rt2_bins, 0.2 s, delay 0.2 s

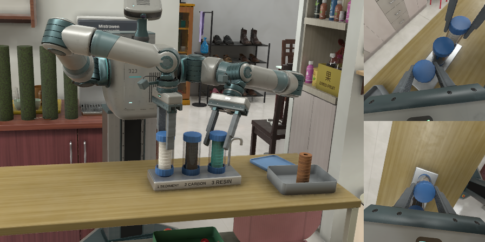R 616 -88 143, 0 0 -100, -100 -7 0, 57. L 645 77 133, 36 -45 -82, -79 -62 0, 58. Camera 1900 -567 607, -89 37 -28, 37 93 4

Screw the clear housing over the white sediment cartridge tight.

0 127 128 128 128 128 45 161 128 128 128 128 128 128 147
